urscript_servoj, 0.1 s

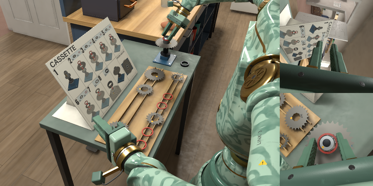R joints 65 79 -69 99 -87 60 -60, 486 -374 139, 37 49 -79, 80 -60 0, 41. L joints 38 99 -72 125 -88 -42 93, 439 354 229, 88 -47 -1, 0 -1 100, 17. Torso joints 367. Base. Camera 152 741 734, 30 -70 -64, -92 -40 1
servoj([1.1279, 1.3871, -1.2107, 1.7363, -1.5251, 1.0471, -1.0556]) # right
rq_move(159) # right
servoj([0.6586, 1.7277, -1.2583, 2.1847, -1.5347, -0.7365, 1.6158]) # left
rq_move(215) # left
set_torso([0.367])
set_base([0.000, 0.000, 0.0000])

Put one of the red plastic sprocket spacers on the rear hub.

servoj([1.1084, 1.3815, -1.2166, 1.7302, -1.5187, 1.0200, -1.0605]) # right
rq_move(164) # right
set_base([0.000, 0.000, 0.0001])
